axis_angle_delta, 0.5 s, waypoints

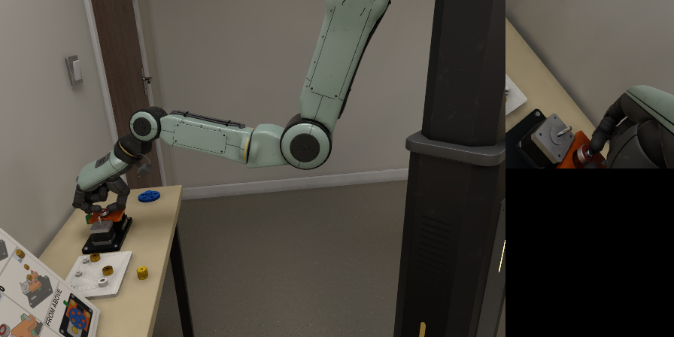R 561 358 895, 25 -5 -97, 53 84 10, 1, tips 19 40 129, 26 68 121, 8 52 79, -13 50 71. Base. Camera -308 644 1313, 69 -62 -36, -68 -73 -6

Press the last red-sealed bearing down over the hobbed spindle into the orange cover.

position: -0.5 -0.4 -3.0; rotation: -0.99 0.12 0.12 2.1; gripper: 0.1; thumb: 0.3 0.8 -0.3; index: -0.1 -0.1 0.7; middle: 0.0 0.2 -0.3; ring: 0.0 0.2 -0.4
base: 0.0 0.0 0.0
